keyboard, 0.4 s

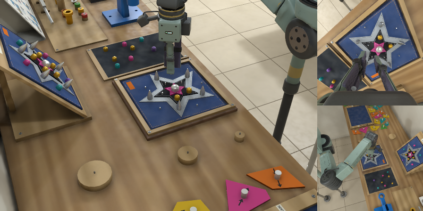R 25 605 874, 0 100 0, -18 0 -98, 21. Base. Camera 681, -1 65 76, 100 2 0

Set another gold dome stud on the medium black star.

> a87 f3 w69 e3
